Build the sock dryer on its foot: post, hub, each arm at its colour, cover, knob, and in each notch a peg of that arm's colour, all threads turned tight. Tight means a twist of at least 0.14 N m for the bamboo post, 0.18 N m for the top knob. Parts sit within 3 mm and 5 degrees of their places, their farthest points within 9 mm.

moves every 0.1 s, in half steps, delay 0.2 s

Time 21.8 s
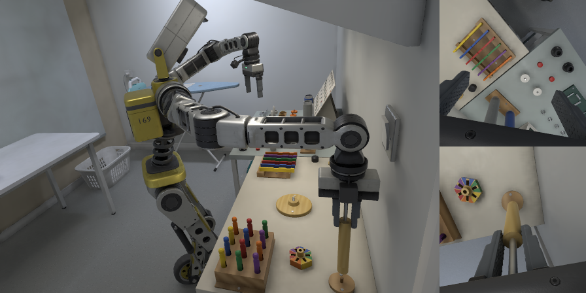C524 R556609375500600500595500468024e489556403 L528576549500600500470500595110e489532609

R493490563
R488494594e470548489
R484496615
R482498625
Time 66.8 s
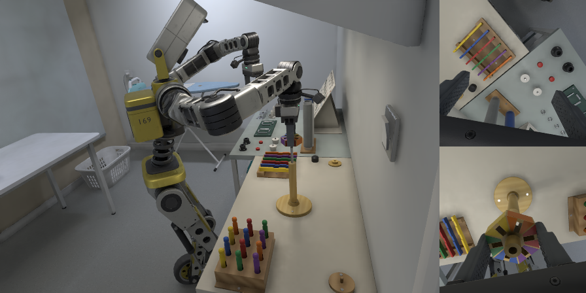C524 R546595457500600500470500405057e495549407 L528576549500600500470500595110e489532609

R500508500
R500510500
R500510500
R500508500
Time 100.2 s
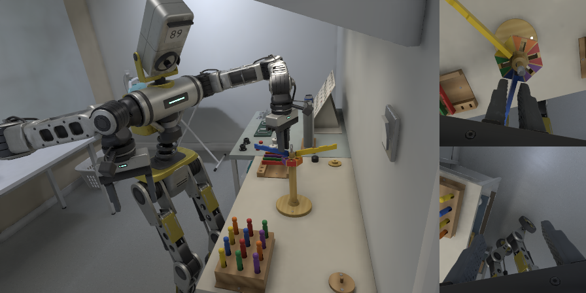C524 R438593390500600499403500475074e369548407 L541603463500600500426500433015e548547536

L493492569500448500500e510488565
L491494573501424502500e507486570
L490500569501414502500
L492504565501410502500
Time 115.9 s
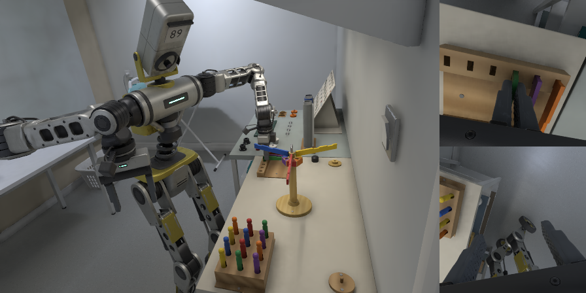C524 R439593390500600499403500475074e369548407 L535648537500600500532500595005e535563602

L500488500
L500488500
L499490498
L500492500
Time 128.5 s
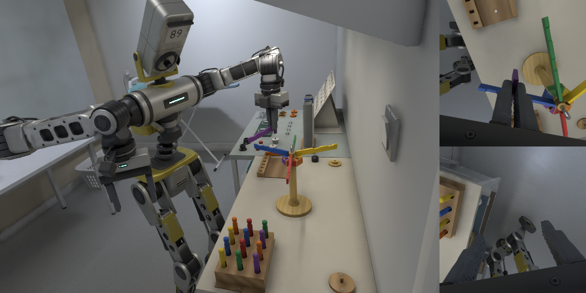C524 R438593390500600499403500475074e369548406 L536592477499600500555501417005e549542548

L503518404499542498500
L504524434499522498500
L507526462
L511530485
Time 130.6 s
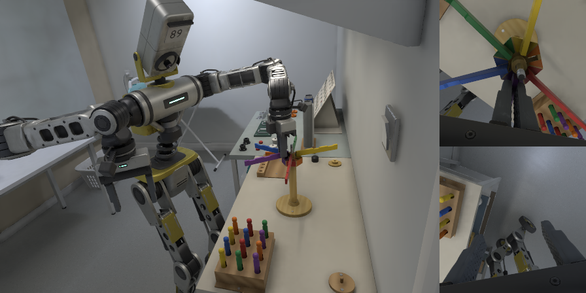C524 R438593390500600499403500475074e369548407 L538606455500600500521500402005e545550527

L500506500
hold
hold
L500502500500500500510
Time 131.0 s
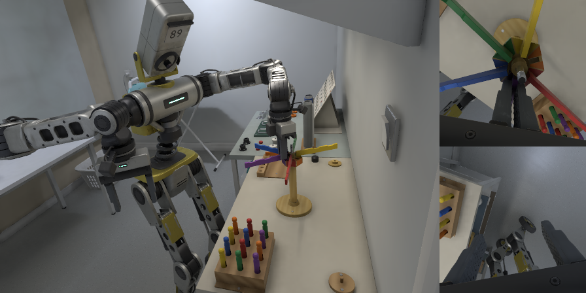C524 R438593390500600499403500475074e369548407 L538607455500600500521500402005e545551527

hold
L500502500
hold
hold
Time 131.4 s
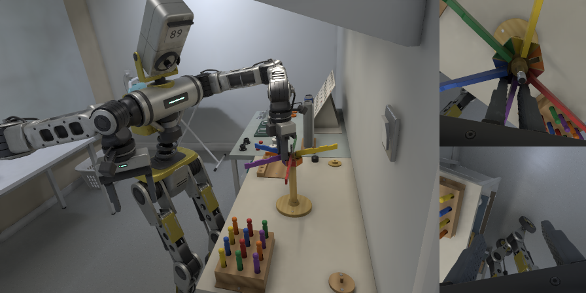C524 R439593390500600499403500475074e369548407 L538608455500600500521500402015e545551527

hold
L500486500e498486501
L500474500
L500472503
L501478510
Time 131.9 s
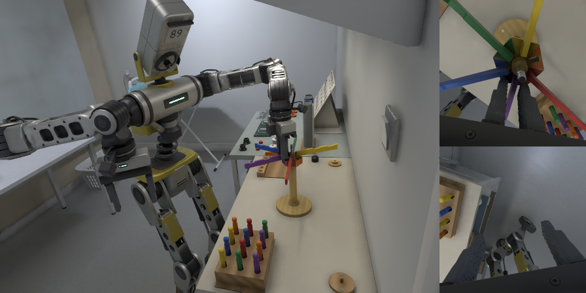C524 R439593390500600499403500475074e369548406 L538605455500600500521500402015e545549527

L501484533500494500500
L501488557500486500500
L501490582500468500500
L501494601500450500500e519490597
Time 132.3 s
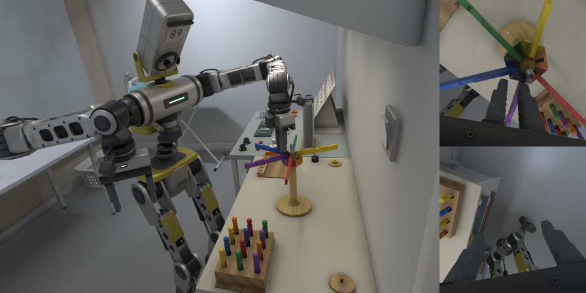C524 R438593390500600499403500475074e369548407 L539601462500600500526500403015e547547534

L501498609500430503500e512490605
L501502609500418503503
L501506609501414502500
L502510611501412502500
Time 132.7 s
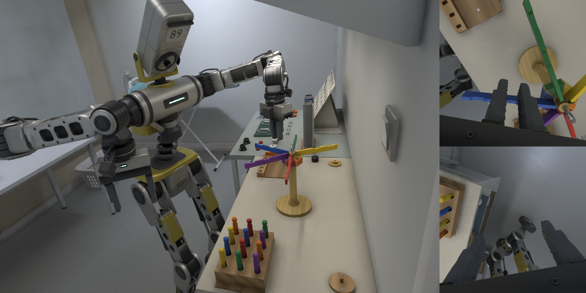C524 R438593390500600499403500475074e369548407 L539600485500600499568499427016e550546556

L503514610501412502500
L502518608501412502500
L501522607501412502500
L502528605501412502500
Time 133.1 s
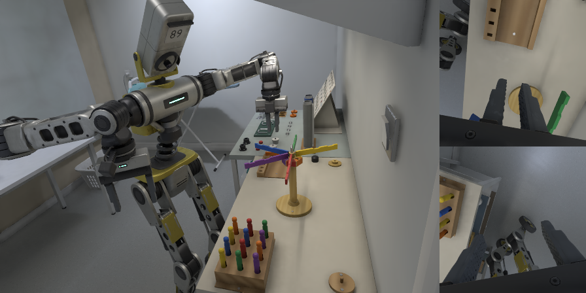C524 R439593390500600499403500475074e369548407 L539603508500600499599500483018e546550581

L503536602503412500500
L501544601503414500500
L502552595501414502500
L501562588500414500500
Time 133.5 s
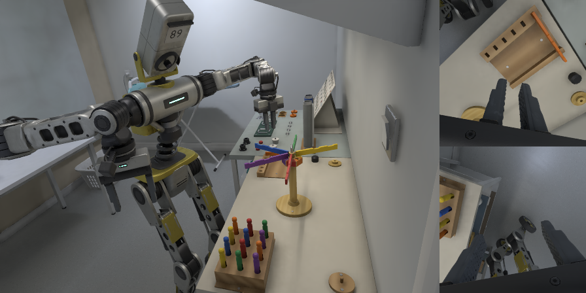C524 R439593390500600499403500475074e369548407 L540611531500600500588500547018e534557603

L501578575500418500500
Re500498500 L500590562500426500500e445518541
L500590544501448502500e468512524
L502582524500470500500
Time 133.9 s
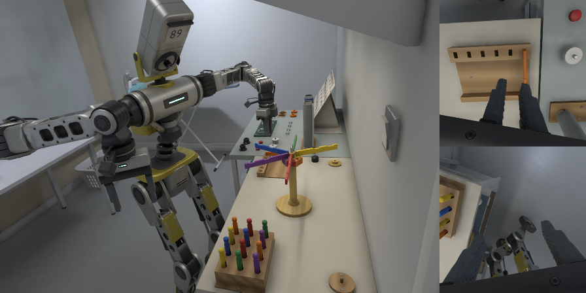C524 R438593390500600499403500475074e369548407 L540627548500600500545500589018e520562616

L501562510500486500500
L500538503
L500518500
hold
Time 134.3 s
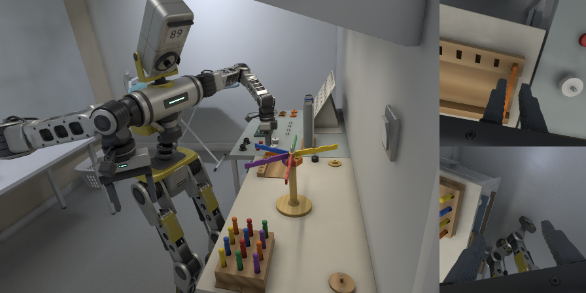C524 R439593390500600499403500475074e369548407 L540641551500600499532501595018e520563616

hold
hold
L500508500
L500518500
L500528500
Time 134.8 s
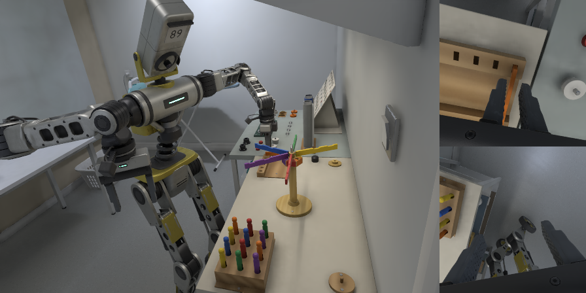C524 R438593390500600499403500475074e369548407 L540642551500600499532501595018e520562616

L502532499502500499497
L500528500
L500522500
L500512500
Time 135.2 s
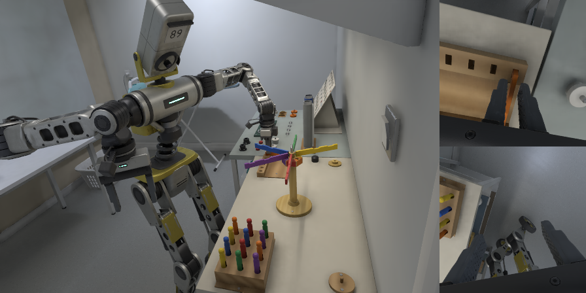C524 R439593390500600499403500475074e369548407 L540649551500600500532500595015e524562614

hold
hold
L500500500500500500485
hold
hold
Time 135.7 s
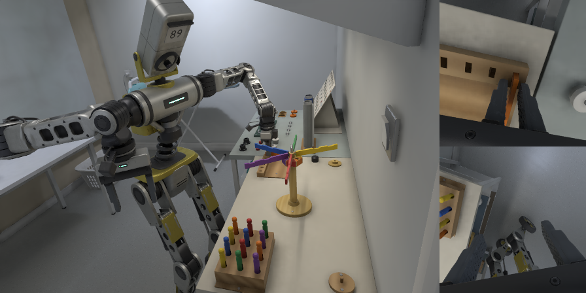C524 R438593390500600499403500475074e369548407 L540650551500600500532500595015e524562613

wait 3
L500498500
L500494500
L500490500
L500488500
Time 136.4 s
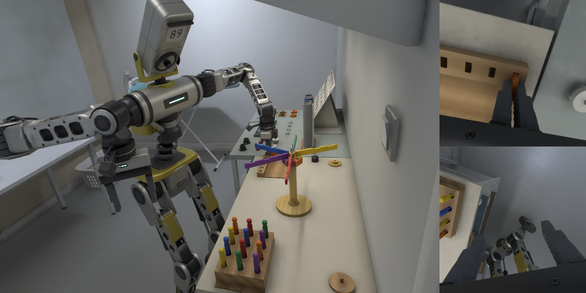C524 R439593390500600499403500475074e369548407 L540650551500600500532500595005e524562613

L500488500
L500488500
L500488500
L500488500
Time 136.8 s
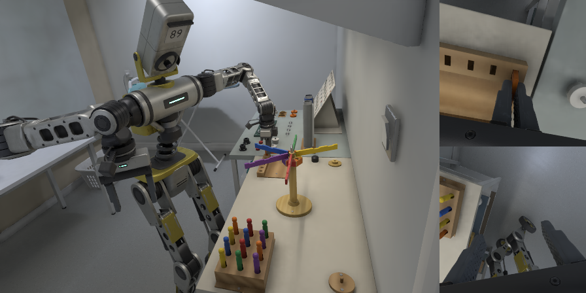C524 R439593390500600499403500475074e369548407 L540647551500600500532500595005e523562614

L500490500
L500490500
L500492500
hold
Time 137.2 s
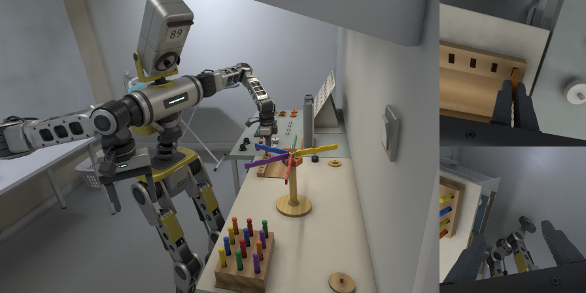C524 R439593390500600499403500475074e369548407 L540645551500600500532500595005e522562615

hold
L500500500
hold
L500492500
L500480500
L500456497
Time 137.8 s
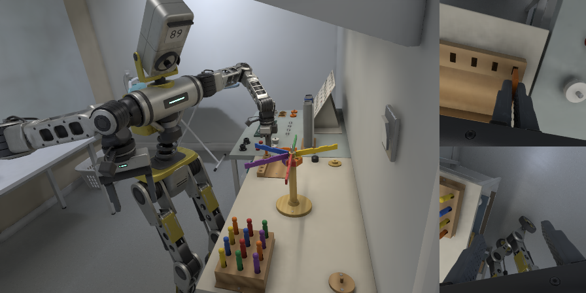C524 R439593390500600499403500475074e369548407 L540644551500600500532500595005e521562615

L502428490500502500500
L505406481500506500500
L506394466500510500500
L507392450501512502500
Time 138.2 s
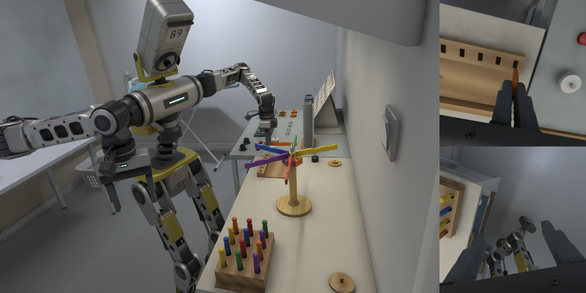C524 R438593390500600499403500475074e369548407 L540632549500600500533500594005e519562617

L510398434501514502500
L513406419500516500500
L515414409500516500500e572456418
L514424402500516500500
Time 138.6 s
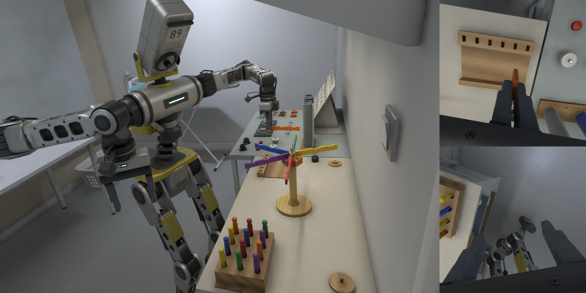C524 R439593390500600499403500475074e369548407 L542609538500600500542500591005e531558606

L516434395500516500500
L515446391498516501500
L517452386497516500500
L518462385499516498500
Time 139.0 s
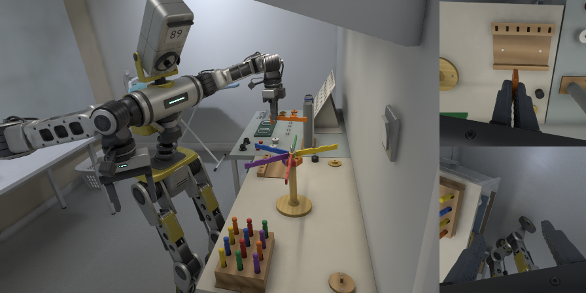C524 R438593390500600499403500475074e369548407 L545594516500600501553500585005e545547584

L516468382499516498500e517464384
L516478379499516498500e507470384
L518484378499516498500e499480381
L518496378499516498500e490492380
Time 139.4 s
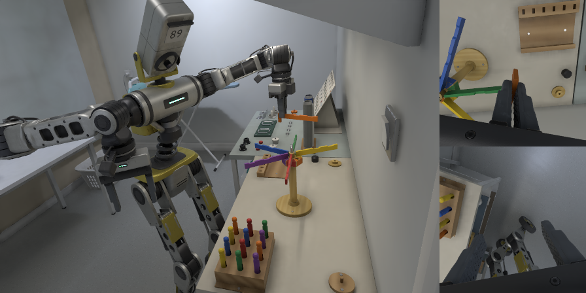C524 R439593390500600499403500475074e369548407 L549585491500600500562500578005e549540559

L518506378499516498500e482502379
L516522385499514498500e474508386
L513536395499510498500
L507552421499506498500
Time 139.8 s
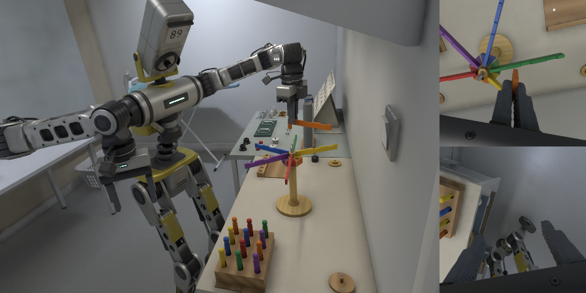C524 R439593390500600499403500475074e369548407 L552585464500600500571500570005e545539532

L500562456499504498500
L498558486
L498544501
L498526504
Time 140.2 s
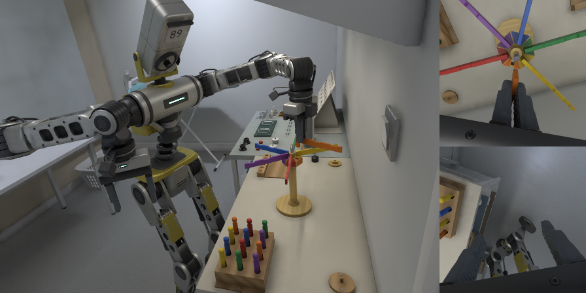C524 R438593390500600499403500475074e369548407 L552596450500600500574500567005e541546521

hold
L500502500
hold
hold
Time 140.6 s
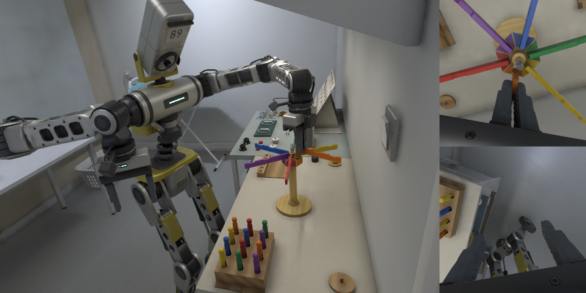C524 R438593390500600499403500475074e369548407 L552601450500600500574500567005e542547522

L498502501500502500500
L497506503500504500500
L497508503
L498510501
L501510502
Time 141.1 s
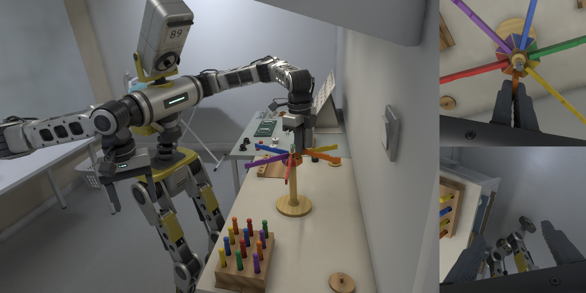C524 R438593390500600499403500475074e369548407 L551602451500600500575500566005e543548522

L501512502
L500512500
L500512500
L500510500
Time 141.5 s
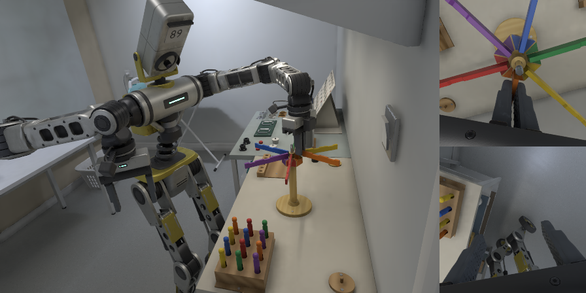C524 R438593390500600499403500475074e369548407 L551604451500600500575500566005e543549522

L500510500
L500510500
L500510500
L500508500
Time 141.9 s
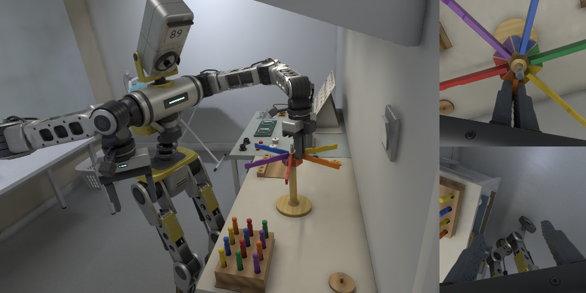C524 R438593390500600499403500475074e369548407 L551606451500600500575500566005e543550522

hold
hold
L501502502500498500500
L501502502500494500500
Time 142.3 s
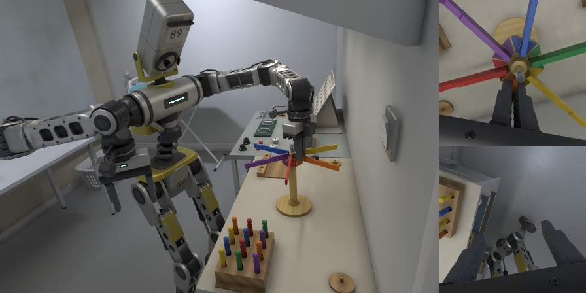C524 R438593390500600499403500475074e369548407 L551607451500600500575500566005e543551523

L501502502500492500500
L501502502500494500500
L500502500500500500500
L500502500500506500500
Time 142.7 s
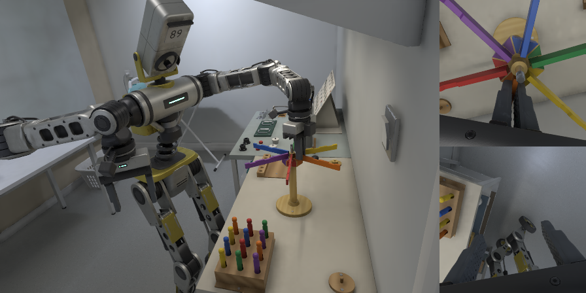C524 R438593390500600499403500475074e369548407 L552607451500600500573500569005e543551523

Le499494498
hold
hold
hold
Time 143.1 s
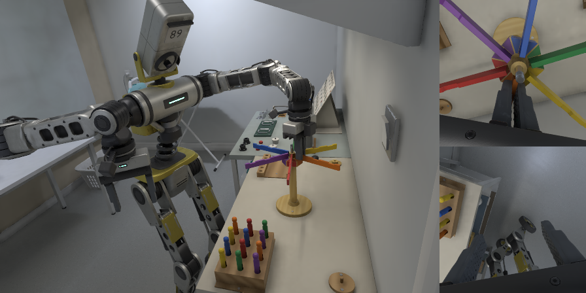C524 R438593390500600499403500475074e369548407 L552607451500600499574500567005e543550523

L500502500500500500510
hold
L500500500
hold
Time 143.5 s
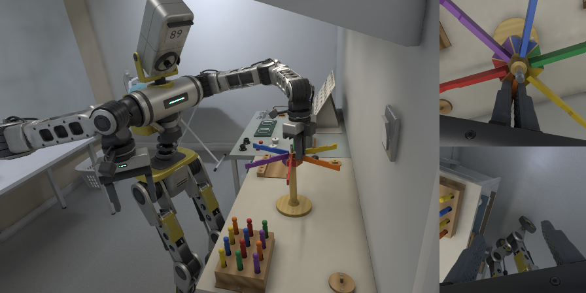C524 R438593390500600499403500475074e369548407 L551608451500600499574500567015e543550523

hold
hold
L500486500
L501472502500500500503
L506468508
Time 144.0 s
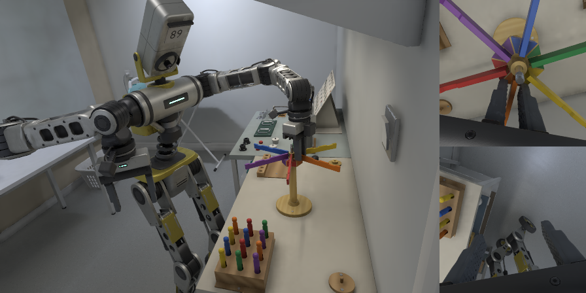C524 R439593390500600499403500475074e369548407 L551607451500600499574500567015e543549523

L513472518500500500503
L532480541500498500500
L552486568500494500504
L568496590501488502500e526498577
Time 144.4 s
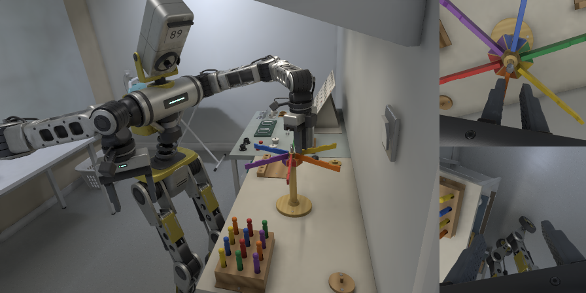C524 R438593390500600499403500475074e369548407 L555601456500600499574500568021e545547527

L575504599501482502504e521496587
L578514602500480500500
L578518602500480500504
L577526600500480500500
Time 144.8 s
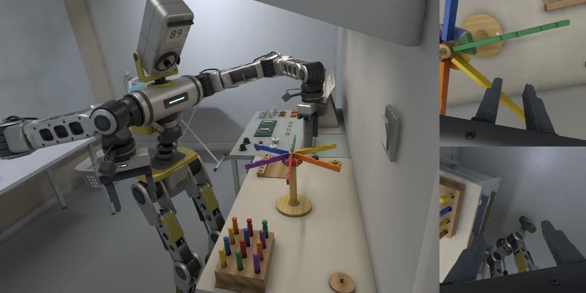C524 R438593390500600499403500475074e369548407 L571601476500600499565501576029e550547545

L577532600500478500504
L574542597502480499500e501518557
L571550594502480499504e500516544
L569562588500478500500
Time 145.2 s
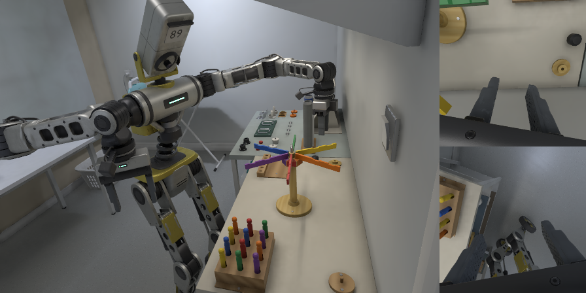C524 R439593390500600499403500475074e369548407 L587608498500600499553501585037e551552560

L565574584500478500504
L556588573500480500500
L546600561502482499503
L532604541502488499500
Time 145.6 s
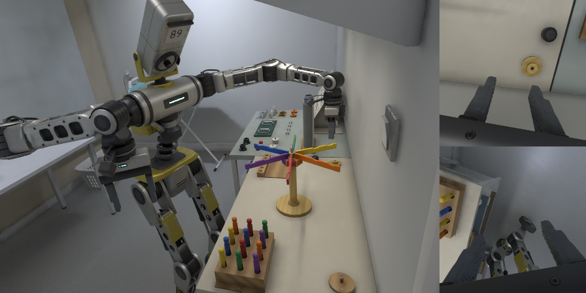C524 R439593390500600499403500475074e369548407 L601624516500600499538501592045e551559566

L519596523500492500500
L508572509e499530483
L501544502e500514487
L500520500
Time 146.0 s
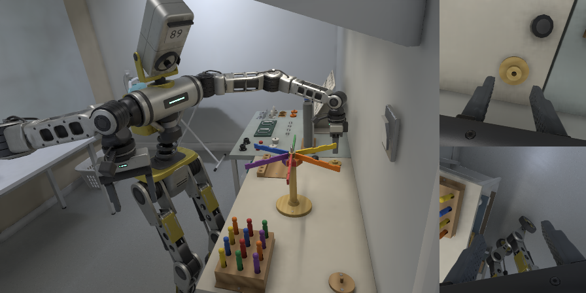C524 R439593390500600499403500475074e369548407 L606644522499600500532501595048e551568563

hold
hold
hold
L502510499500500500497
L503522500500500500492
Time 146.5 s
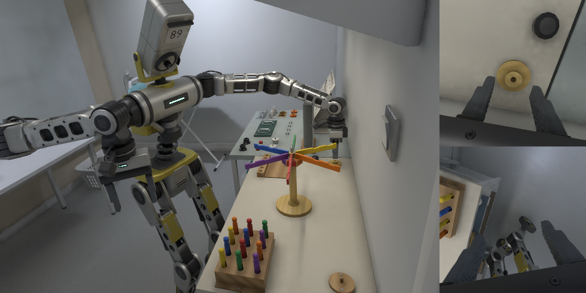C524 R439593390500600499403500475074e369548407 L606647522500600500532501595048e551569562

L500530500
L500532500500500500496
L500530500
L502522499
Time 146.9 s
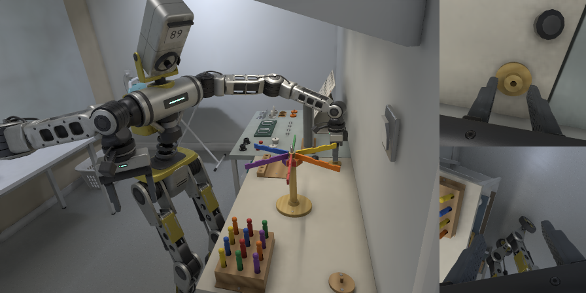C524 R438593390500600499403500475074e369548407 L606653522499600500532500595036e550572560

L500512500
hold
hold
L501500502500500500464
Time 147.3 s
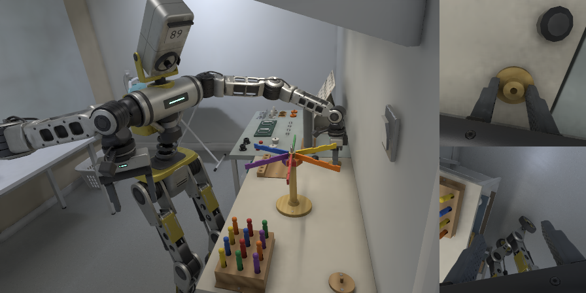C524 R439593390500600499403500475074e369548407 L606656522499600500532501595036e550574558

hold
hold
hold
hold
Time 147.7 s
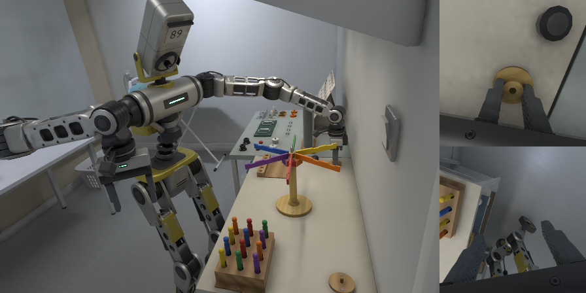C524 R438593390500600499403500475074e369548407 L606656522500600500532501595025e550574558

hold
L500486500
L499468498
L494438492
L484416484
L470402468e502446527
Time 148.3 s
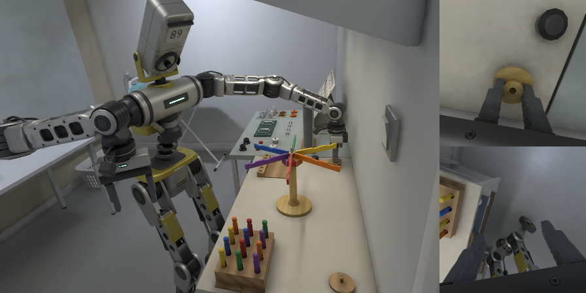C524 R439593390500600499403500475074e369548407 L606649522500600500532500595025e551570562

L457400452e500444518
L445404441
L440412435
L435420429500500500500
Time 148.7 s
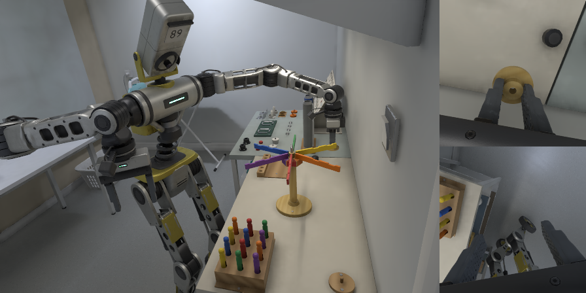C524 R438593390500600499403500475074e369548407 L597627512500600499532501595025e551559566

L431424425
L430430423e500464466
L429434421e500464456
L426438418e497468447
